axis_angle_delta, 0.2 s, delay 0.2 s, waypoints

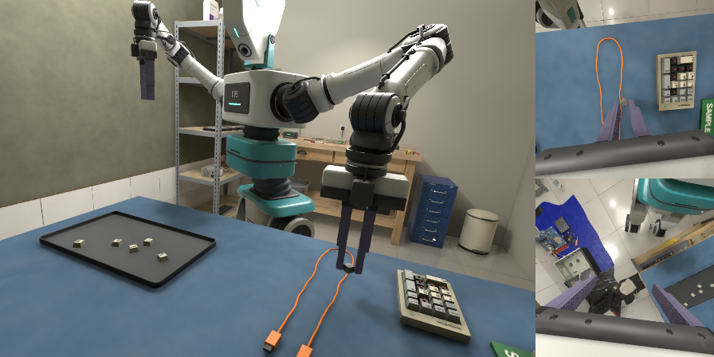R 394 -180 325, 0 0 -100, 0 100 0, 128. L 173 589 62, 0 -1 -100, -64 76 0, 20. Camera 536 881 316, -51 -83 -25, -86 51 8

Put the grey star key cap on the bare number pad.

right position: 0.0 0.1 0.0; rotation: -0.07 -0.01 -1.00 0.7
left position: -6.4 7.1 -0.5; rotation: 0.01 0.00 1.00 34.1; gripper: 0.0
